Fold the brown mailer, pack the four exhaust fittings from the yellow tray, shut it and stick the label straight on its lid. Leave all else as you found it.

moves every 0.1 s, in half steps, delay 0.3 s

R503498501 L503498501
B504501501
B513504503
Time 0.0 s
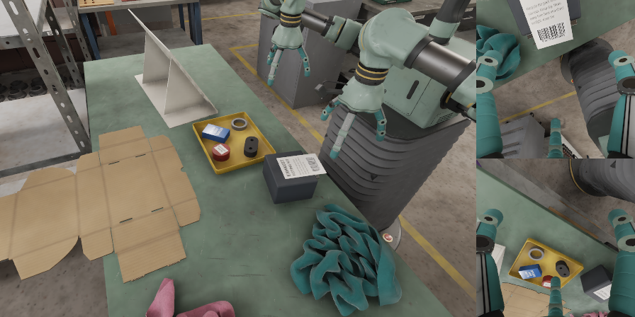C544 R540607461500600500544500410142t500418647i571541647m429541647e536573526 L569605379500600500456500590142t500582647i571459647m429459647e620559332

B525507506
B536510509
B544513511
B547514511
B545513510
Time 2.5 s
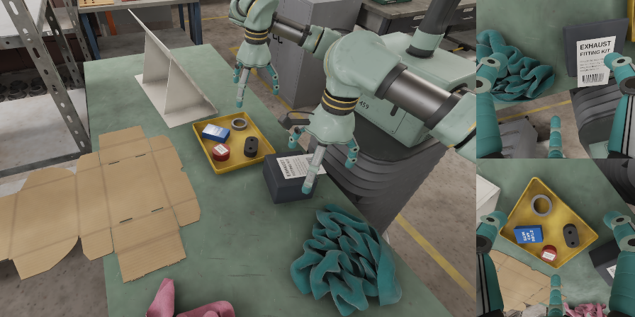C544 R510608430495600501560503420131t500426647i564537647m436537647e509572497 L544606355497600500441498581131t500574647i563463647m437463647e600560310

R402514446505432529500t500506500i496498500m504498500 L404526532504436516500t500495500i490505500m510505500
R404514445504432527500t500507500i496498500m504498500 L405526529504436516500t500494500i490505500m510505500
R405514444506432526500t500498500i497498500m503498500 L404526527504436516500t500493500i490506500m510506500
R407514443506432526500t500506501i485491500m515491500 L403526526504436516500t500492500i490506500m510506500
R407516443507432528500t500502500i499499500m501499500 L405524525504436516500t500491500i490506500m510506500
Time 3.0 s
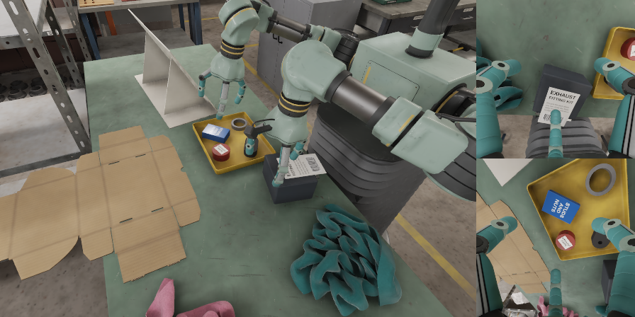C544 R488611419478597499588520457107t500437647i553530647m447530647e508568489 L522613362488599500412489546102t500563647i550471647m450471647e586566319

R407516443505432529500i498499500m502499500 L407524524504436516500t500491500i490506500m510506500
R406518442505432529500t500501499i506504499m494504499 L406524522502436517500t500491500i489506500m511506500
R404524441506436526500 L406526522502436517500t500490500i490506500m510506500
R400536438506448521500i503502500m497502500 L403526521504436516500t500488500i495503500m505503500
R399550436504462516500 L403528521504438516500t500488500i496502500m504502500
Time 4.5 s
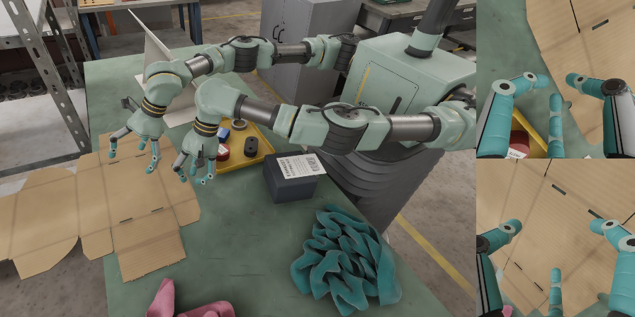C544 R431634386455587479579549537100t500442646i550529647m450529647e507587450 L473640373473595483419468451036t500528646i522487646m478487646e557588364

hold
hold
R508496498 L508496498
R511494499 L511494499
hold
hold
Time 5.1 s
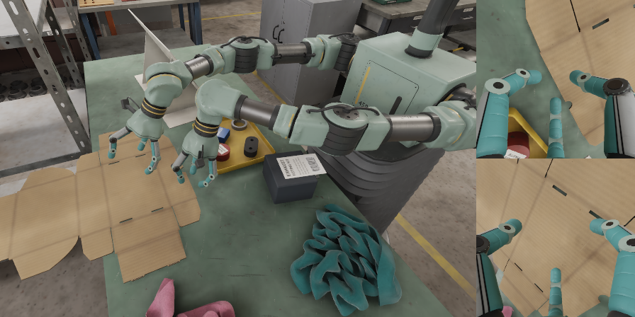C544 R431634386455587479579550537100t500442646i550529647m450529647e507588450 L473640373473595483419468451044t500530647i526485646m474485646e557588364

hold
hold
R504522500
R506546499
R506564499
R504560500
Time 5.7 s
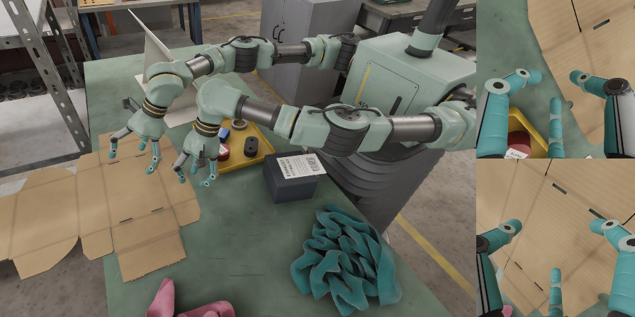C544 R432634386455587479579550537100t500442646i550529647m450529647e507588450 L473640373473595483419468451045t500530647i526485646m474485646e557588363

R504540500
L505498497
hold
Rm500505501
Ri500506501m499506501
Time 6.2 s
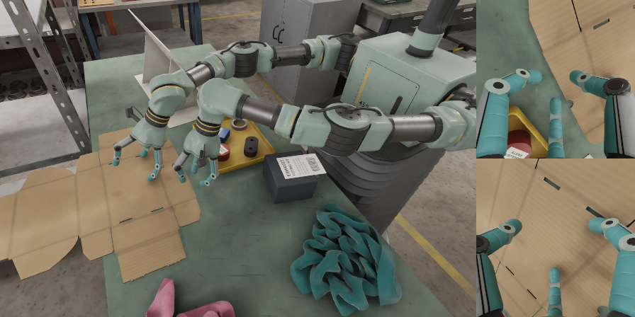C544 R433642386454586479578550536098t500442646i551525646m450525646e506592451 L474639373472594483419467451045t500530647i526485646m474485646e557588363

Rm499507501
R498530501i499507501m499508501 L498510501
R498532501i499508501m499509501 L496530500503500501500
R500536500m499510501 L488538499501496502500
R500540500i499509501 L483530493498490505500
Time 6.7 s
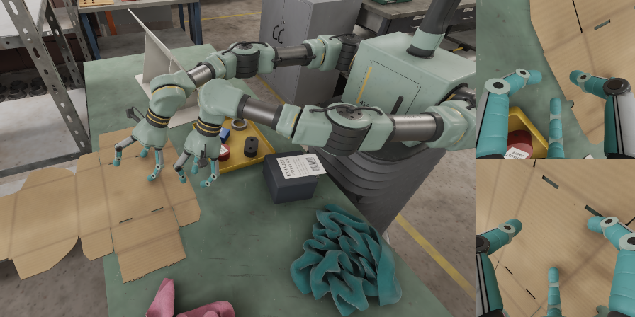C544 R433642386455587479579550537097t500442646i551525646m450525646e507592450 L474640373472595483419467451045t500530647i526485646m474485646e557588363

R500542500i499510501m499511501 L481512489494486510500
R498542501m498512501 L484502490493484517500
Ri498511501m498513501 L488500490493484526500
Ri498512502m498514501 L496498491495486531500
Ri498513502m498515501 L499498489503488537500
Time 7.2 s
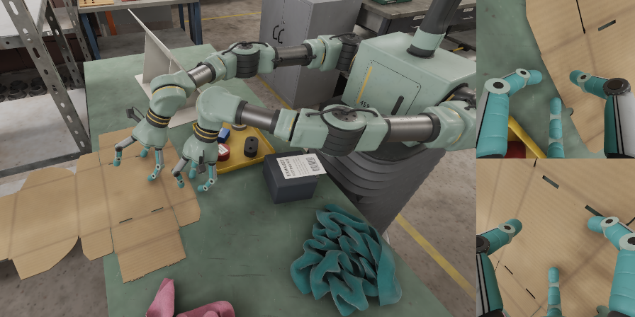C544 R433642386455586479578550537097t500442646i551525646m450525646e507593450 L471644372470593480423464447044t500530647i526485646m474485646e557592366

Re500526500 L500496487511490537500m498504501e527510406
Ri498514501m498516500 L500496487520496535500i501499501m497507501e530514407
Ri498515500m498517500 L497496486524502530500m496510501e533516414
Ri498515500m498517500 L496496488523510524500m497511500e532528426
Ri498516500m497518499 L496496493518520518500m500502500
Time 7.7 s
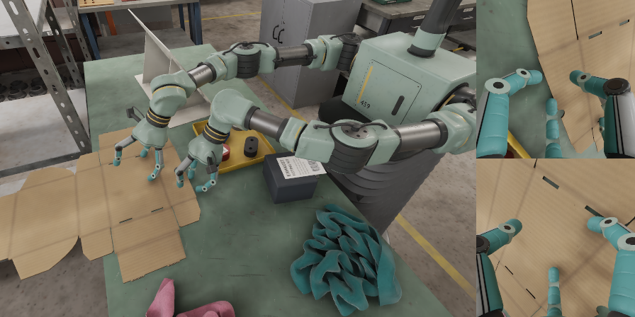C544 R433641386454586479578550536098t500442646i551525647m450525647e507593449 L471643371454586477436450442046t500530647i526486646m476477646e560594353

Ri497516500 L493498495509528513500m501499500
Rm497519499 L489498496502536508500m501498500
Ri497517500m497519499 L486496498493536504500
Rm497519499 L485488501486530498500i500504501
Rm497520499 L483484502479522499500i499506500
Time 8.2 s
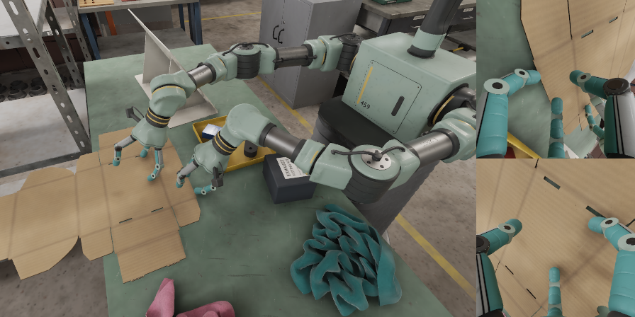C544 R432641386454586479578550537098t500442646i551527647m450526647e507593449 L471642370440580493439448440046t500530647i527482647m473486647e566598339

Ri497517499m496520499 L483484502476516501500i497507500
Ri497518499 L484484499474512502500i495510499
Rm496521498 L484486499472510503500i494514498
Ri497518499 L482488500474506502500t500498500i496514499m503501500
Rm496522498 L487496504478496495500i499505499m504501499
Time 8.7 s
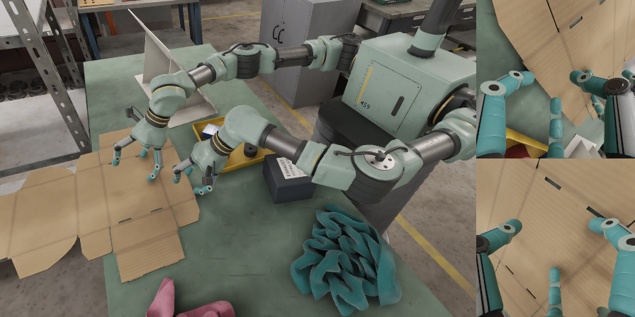C544 R432641386454586479578551537099t500442646i551528647m450527647e507593449 L469640371440580497429445457051t500530647i529474648m473485647e566596339

Ri496517499 L488496504482490491500t500493498i494504497m509505497
R505546502 L488500504484484490500t500499499i498501499m502501499
Rm496522498 L488502504488486493500t500495499i493504498m506504498
Ri497517500 L489502501489488496500t500499501i500500501m500500501
L493500499492492502500t500498501i498501501m502501501
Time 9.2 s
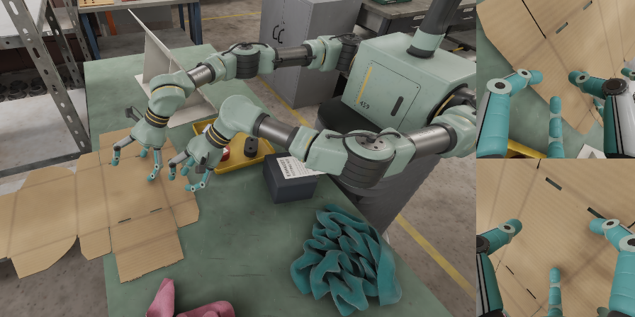C544 R432641386454586479578551536099t500442646i550529646m450528647e507593449 L466638370442580483427440468035t500526646i523487645m479488645e562590348

Rm497523498 L492500497494496505500t500497501i499500502m501501502
Lt500496501i497501501m502501501
Lt500499500i498501500m502501500
Lt500494497i492505496m509505496
Rm497523497 Lt500499500i499501500m501501500
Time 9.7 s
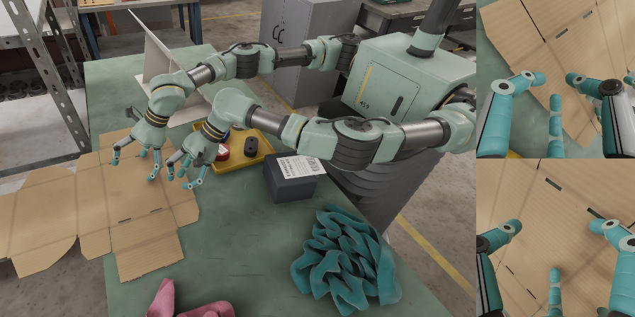C544 R432641386454586479578551536100t500442646i550529646m449528647e507593449 L465638370444579475429439466030t500524646i520488646m481489646e560589353

Lt500496501i497502501m503502501
Rm497524497 Lm501501502
Lt500496500i497502500m503502500
Lt500494500i495503500m505503500
Lm505503500
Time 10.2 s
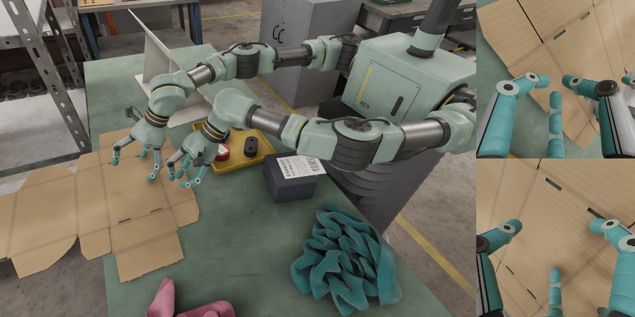C544 R432641386454586479578551536100t500442646i550529646m450528646e507593449 L464638370443578474429437467020t500518647i516491646m485491647e560590353

Rm497524497 Lt500495500i496502500
Lt500494500i495503500m505503500
Lt500495500i495503500m505503500
Rm497525497 Lt500495500i495503500m505503500
Lm502501499
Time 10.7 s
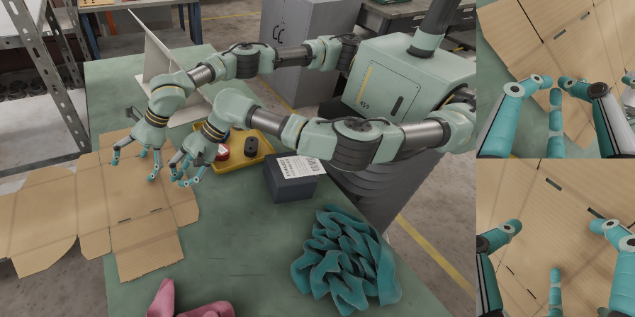C544 R432641386454586479578551536100t500442646i550529647m450528646e507593449 L464638370443578474429437467006t500511647i511494647m491495647e560590353

Lt500494497i494503496m507504496
Lt500494497i494504496
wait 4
L496502500
L494504501
Li494503497
hold
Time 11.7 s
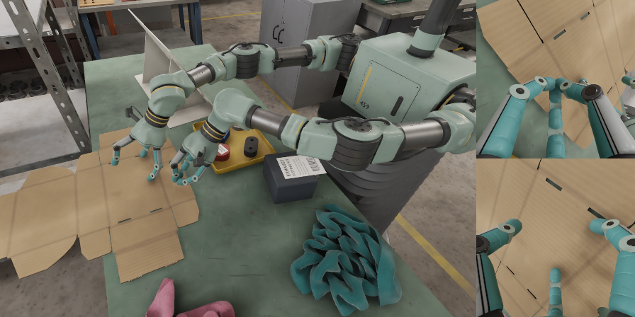C544 R432641385454586479578551536100t500442646i550529647m450529647e507593449 L464638370443578474429437467000t500507647i507496647m494496647e560590353

Rm496525496 L499500498
Lt500496497m506503496
hold
Ri497516500m497526497 Lt500496498i495503497m506503497
L504498500t500498499i496502498m504502498
L512496501t500501499i500500499m500500499
L516496501t500506500i504498500m495497500
Ri497515499 L518496500t500504500i502499500m497498500
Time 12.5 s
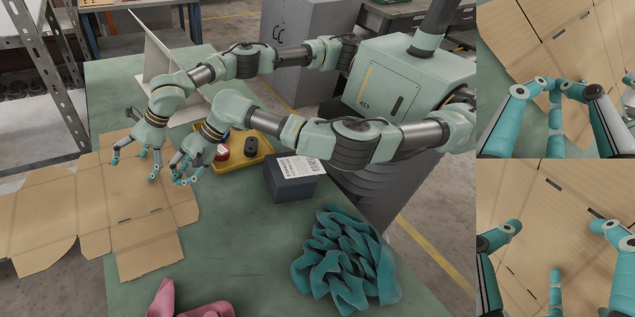C544 R432641385453586479578551536100t500442646i550529647m450529646e507593449 L463639370443578474429437467000t500507647i507496647m494496647e560590354

Rm496526496 L518496500t500507500i506497500m494496500
L518494500t500503500i503498500m497498500
L518496500t500506500i506496500m494497500
L518496500501500497500t500502500i503498500m497499500
L515498499502498495500t500505500i505497500m495498500
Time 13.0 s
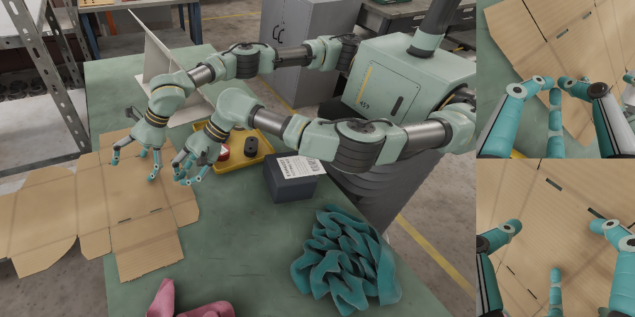C544 R432641385454586479578551536100t500442646i550530647m450529647e507593449 L466638370443578474430437467008t500513647i510494647m490494647e561589351

L515498499504496489500t500503500i503499500m497499500
L513500498505494487500t500506500i505497500m495497500
L513502498505494484500t500503500i503499500m497498500
L510504497506494481500t500505500i505497500m495497500
Ri496514500 L510506497507494479500t500503500i503498500m497498500
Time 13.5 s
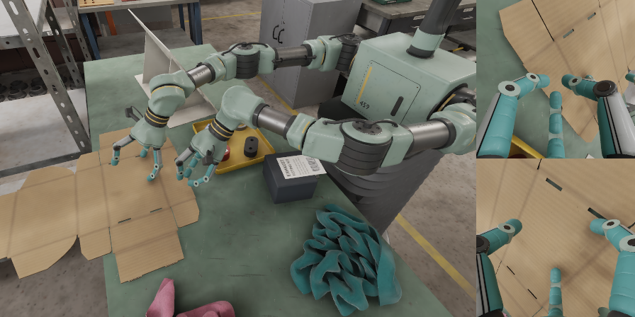C544 R432641385454586479578551536100t500442646i551530646m450529647e507593449 L470637370446580474428440465022t500519647i516490647m483491647e562587349

L510506497507492479500t500505500i505497500m495497500
L510506497507492479500t500503500i503498500m497498500
L512506496507492479500t500505500i505497500m495497500
L510508497507492479500t500504500
L505516497507492483500
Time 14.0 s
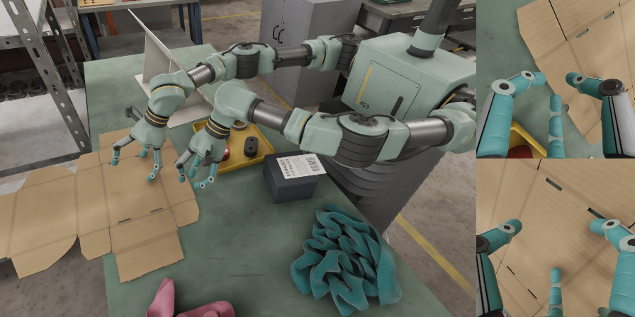C544 R432641386454586479578551536100t500442646i550529646m450529647e507593449 L473638370458588476422452459035t500526647i522487647m478487647e560586354

L501528497505492488500
L496536496504492494500
L490538494501490497500
L482528491496488506500
L479518490489488514500
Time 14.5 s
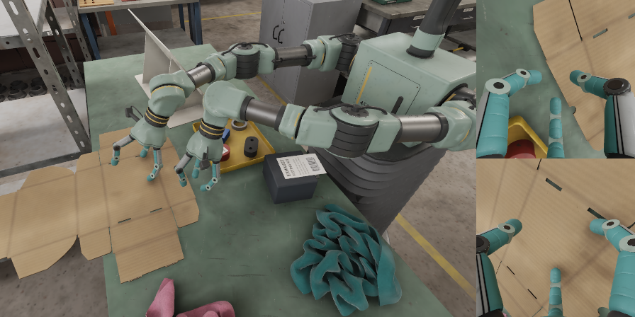C544 R432641386454586479578551536100t500442646i550529646m450529647e507593449 L475641370470593478420463453045t500530647i526485647m474485647e558586360

L482514491483490524500
Ri497514500 L488512493478494529500m496498502
L494510492480496532500
L497506490482496531500i501499501m492500504
L499502489488496530500i501499501m491500505
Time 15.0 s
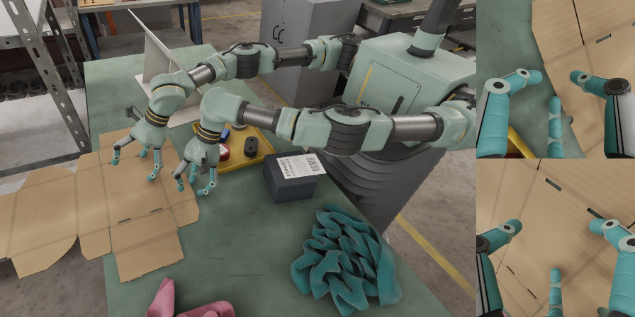C544 R432641386453586478578551536100t500442646i550529647m449529647e507593449 L472644369466589471426455449042t500531647i526486646m479484644e558589361

Ri498515500 L498498487496498529500m490500505
Rm498525496 L496498488503502525500m489501505e518492451
L496500487511506522500m487505504
Ri498515500 L494500487514508520500m487507504
L493500490516510519500i499500499m486508503
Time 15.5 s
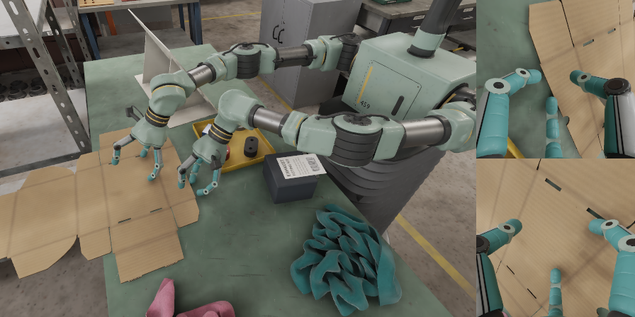C544 R432641386453586478578551536100t500442646i549529647m449530646e507593449 L472643369450579464437439453044t500531647i527485647m479480645e560589353

L490500489517514521500m486510502
Rm497524497 L488498490517520521500m486511502
L487494491515524517500m486512501
L485492492510526515500i501499501m488513501
L487494495502526508500m504500498
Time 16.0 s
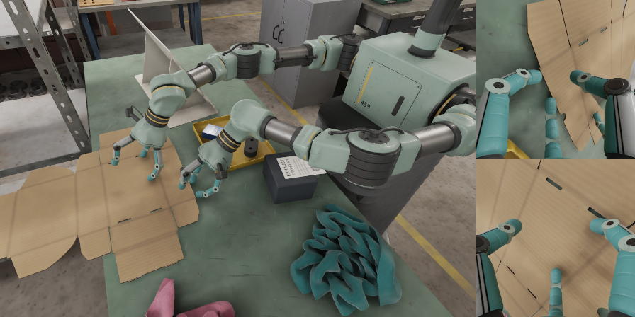C544 R432641385453586479578551536100t500442646i551529647m450530646e507593449 L472643368437574477442436451046t500531647i525486646m476477647e566591339

Rm496524497 L487492497496522504500m509496498
Ri497514499 L487492497i498506501
L488494499496508502500i497508501m505498499
Li496510500
Li495513500
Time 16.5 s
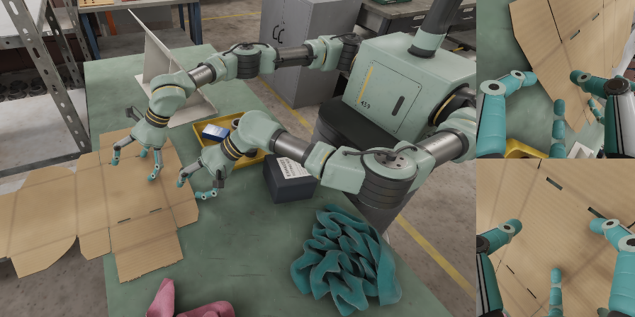C544 R432641385453586479578551536100t500442646i551529647m450530646e507593449 L472641367431572490438435456051t500531647i528477646m469487647e569593333

Li495514499
Rm496523497 Li494516498
Ri496514500 L489498496i494517498
Rm495523498 L487492497i494519497
L487484495i493519497
L487478495i495519496
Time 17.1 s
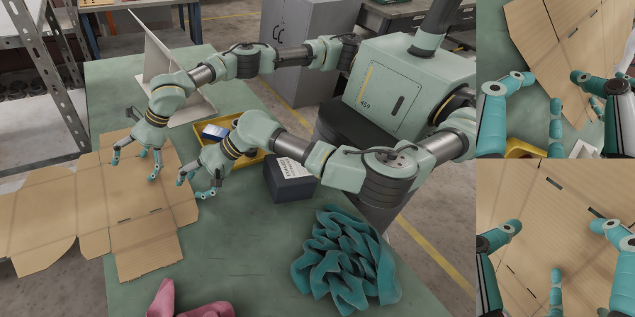C544 R432641385454586479578551536100t500442646i551529646m450529646e507593449 L471640367432572491436435459050t500531647i528475648m473485646e569592333

L492476497i501498500
L489470496i504492501
L483468493i504490502
L476468492
Ri496513500m495523497 L478472491
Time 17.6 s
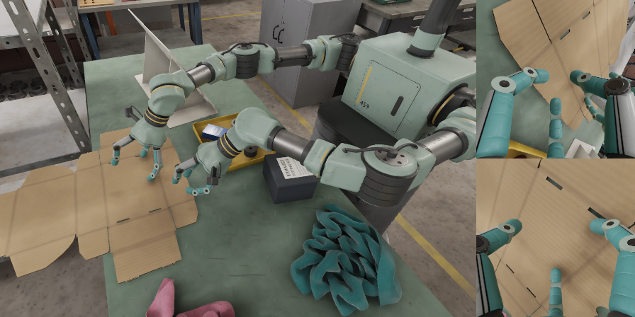C544 R432641386454586479578551536100t500442646i550529646m450529647e507593449 L469636367430571491437434460042t500531647i524490645m473485646e569590333

L484482495
hold
L497498499
hold
hold
